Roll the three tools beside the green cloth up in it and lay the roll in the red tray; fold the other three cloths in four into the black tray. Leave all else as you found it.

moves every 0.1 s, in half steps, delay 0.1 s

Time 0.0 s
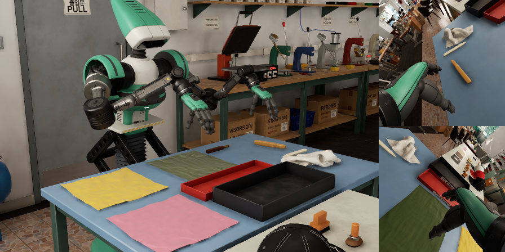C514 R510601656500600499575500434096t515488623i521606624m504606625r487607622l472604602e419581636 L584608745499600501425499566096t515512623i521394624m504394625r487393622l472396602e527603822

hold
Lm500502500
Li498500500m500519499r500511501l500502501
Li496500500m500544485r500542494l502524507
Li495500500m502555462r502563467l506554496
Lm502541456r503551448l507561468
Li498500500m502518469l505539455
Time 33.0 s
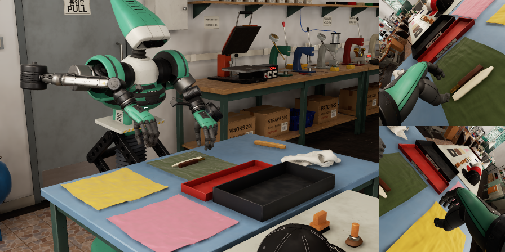C514 R461603618500600500585500448039t515520624i521574626m504574626r488575622l473577609e358549651 L516622675501600499450501587046t515483624i524423625m506422626r490460566l479461560e529611772

L564486546500526500500
L565486548500526500500
L564488546500526500500
L564490546500526500500
L565492543500526500500
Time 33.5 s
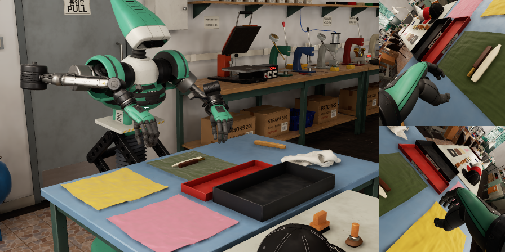C514 R461603618500600500585500448039t515520624i521574626m504574626r488575622l473577609e358549651 L533619687500600499471501596046t515483624i524423625m506422626r490460566l479461560e536606789

L565494543500526500500
L565496543500528500500
L565498543500528500500
L565498543500530500500
L568500544499532498500
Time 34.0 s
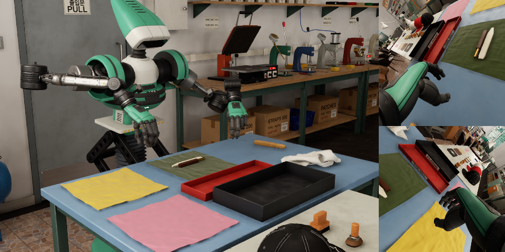C514 R461603618500600500585500448039t515520624i521574626m504574626r488575622l473577609e358549651 L549618699500600499496501600046t515483624i524423625m506422626r490460566l479461560e539600802

L570500544499534498500
L571502543502536499500
L571502543502536499500
L571502543500536500500
L570504539499534498500
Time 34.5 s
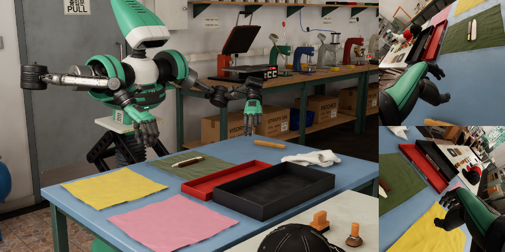C514 R461603618500600500585500448039t515520624i521574626m504574626r488575622l473577609e358549651 L567618710500600500527500596046t515483624i524423625m506422626r490460566l479461560e542595804

L567504538499534498500
L561506534502530499500
L554506529502526499500
L545508522502520499500
L537508519499514498500
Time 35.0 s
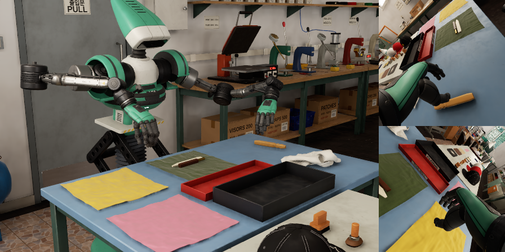C514 R461603618500600500585500448039t515520624i521574626m504574626r488575622l473577609e358549651 L583620719499600499551501586046t515483624i524423625m506422626r490460566l479461560e545591798

L531514515499510498500
L525522511501508497500
L517524508502506499500
L511520506
L506510504500502500500
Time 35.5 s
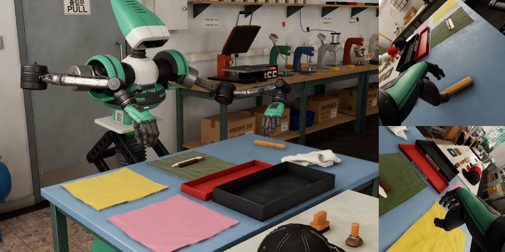C514 R461603618500600500585500448039t515520624i521574626m504574626r488575622l473577609e358549651 L590625722500600500558500581046t515483624i524423625m506422626r490460566l479461560e546590795

L503504501
hold
hold
L500504500t500497500i500503500m500504500
L500512500t500496500i500502500m500502499
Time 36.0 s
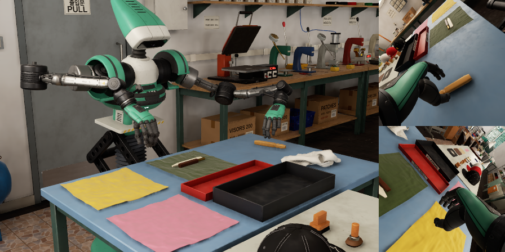C514 R461603618500600500585500448039t515520624i521574626m504574626r488575622l473577609e358549651 L590626722500600500559500581045t515483624i524423626m506423626r490460566l479461560e546590794

L498522501t501491499i499504500m500504499r500500498l500500499
L498526501t500499500i500501500m500501500r499500500l500501500
L497528499t500495499i500504499m500504499r500500499l500500499
L499530498t500503500i500501500m500501500r500500501l500500501
L500526500
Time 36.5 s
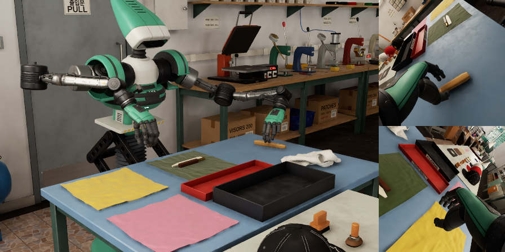C514 R461603618500600500585500448039t515520624i521574626m504574626r488575622l473577609e358549651 L590633722500600500559500581034t515477624i524428625m506428625r490460565l479461559e545592794

L500518500t500503501
hold
hold
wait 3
Lt500494500i500505500m500504500
hold
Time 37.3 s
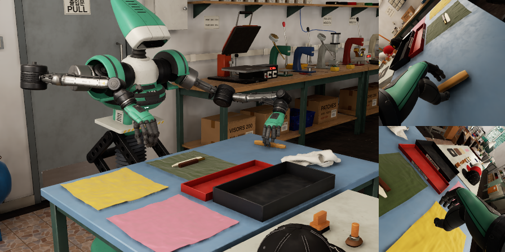C514 R461603618500600500585500448039t515520624i521574626m504574626r488575622l473577609e358549651 L590635722500600500559500581037t515480625i523427625m506427625r490460566l479461560e545593794

Lt500494500i500505500m501504500
Lt500495500i500505500m501504500
Lt500495500i500505500m500504500
Lt500495500i500506500m500504500
Lt500495500i500506500m500504501
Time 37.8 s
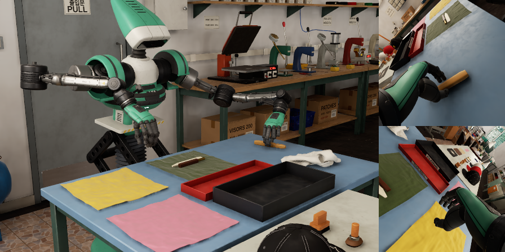C514 R461603618500600500585500448039t515520624i521574626m504574626r488575622l473577609e358549651 L590635722500600500559500581021t515471625i523436626m506434625r490460566l479461560e545593794

Lt500495500i500506500m500504501
Lt500500499i500500499m500505500
Lt500496499i500503499m500502499
Lt500490497i499505498m500503498r500500499l500500499
Lt501484496i499508498m499504498r500500497l501500497
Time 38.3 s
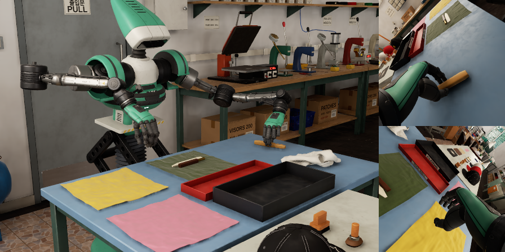C514 R461603618500600500585500448039t515520624i521574626m504574626r488575622l473577609e358549651 L590635722500600500559500581017t515470625i524438626m507438626r490460566l479461560e545593794

Lt501482494i499509497m499507497
Lt502483495r500500497l501499497
Lt502484495r500500497l501500497
hold
Lr500500497l500500498
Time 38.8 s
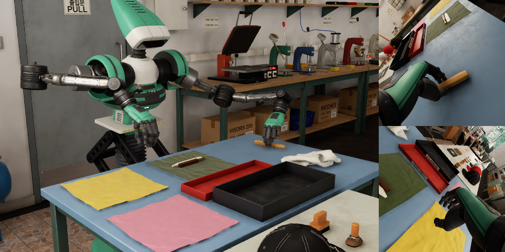C514 R461603618500600500585500448039t515520624i521574626m504574626r488575622l473577609e358549651 L590635722500600500559500581015t515468625i525439625m506438625r490460561l479460555e545593794

hold
Lr500499497l500500498
hold
Lr500499498l500499498
L498494501502500499500
L498486501
L496476500500498500500t503484495i498509497r499499499l500499499
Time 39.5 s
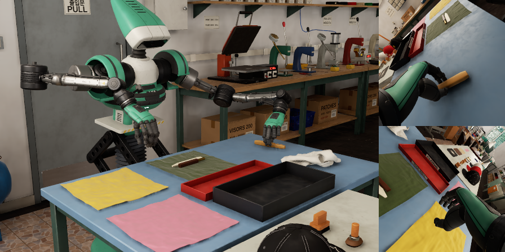C514 R461603618500600500585500448039t515520624i521574626m504574626r488575622l473577609e358549651 L590634722500600500559500581015t515468625i525439625m506438625r490459557l479459552e545593794

L493470499500496500500
L489470496500492500500
L484476494500490500500r500499499
L474480490501486502500
L463482481501480502500
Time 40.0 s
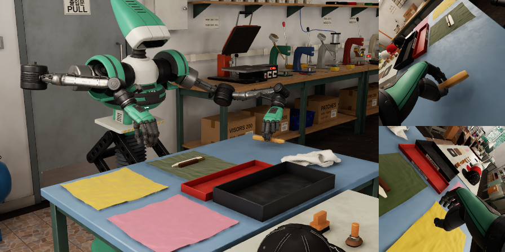C514 R461603618500600500585500448039t515520624i521574626m504574626r488575622l473577609e358549651 L587628721500600500554499584015t515468625i524439625m506438625r490458556l478459551e545593798

L450482472500476500500
L436482465500470500500
L425482459498466501500e488510532
L421486454498464501500
L417490451501462502500
